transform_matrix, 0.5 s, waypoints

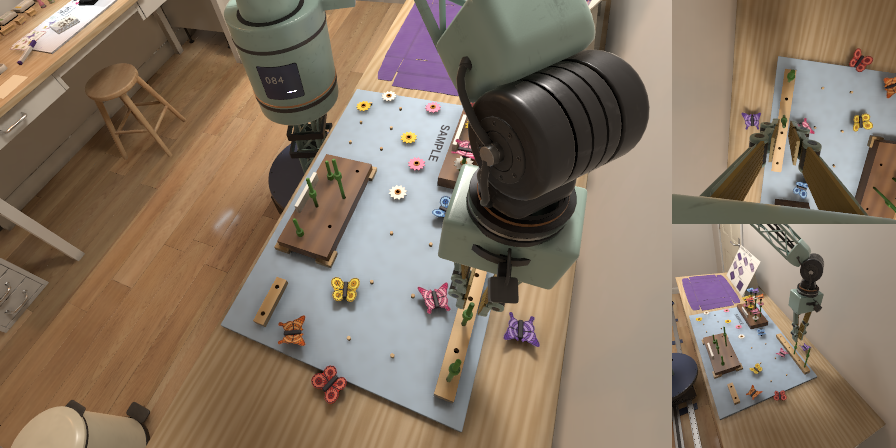R 878 459 980, 0 0 -100, -33 -94 0, 20. Base. Camera 1092 349 1531, -53 -17 -83, -7 99 -15
matrix: 0.943 -0.334 0.002 0.878 -0.334 -0.943 0.001 0.459 0.001 -0.001 -1.000 0.980; gripper: 0.020
base: 0.000 0.000 0.000

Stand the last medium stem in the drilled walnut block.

matrix: 0.943 -0.334 0.004 0.877 -0.334 -0.943 0.002 0.459 0.003 -0.003 -1.000 0.955
